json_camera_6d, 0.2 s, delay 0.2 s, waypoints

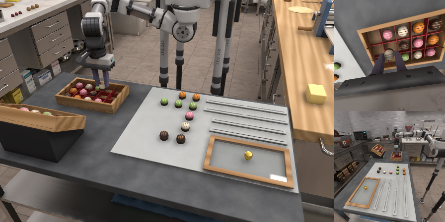R -254 -109 1031, 0 80 59, -97 -15 21, 28. Base. Camera 603, 0 -81 -59
{"arm": {"position": [-0.254, -0.109, 1.031], "rotation": [-0.260, 0.574, -0.777, -0.966, -0.152, 0.210], "gripper": 0.028}, "base": [0.000, 0.000, 0.000]}

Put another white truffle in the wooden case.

{"arm": {"position": [-0.259, -0.107, 1.036], "rotation": [-0.277, 0.572, -0.772, -0.961, -0.166, 0.222], "gripper": 0.025}, "base": [0.000, 0.000, 0.000]}
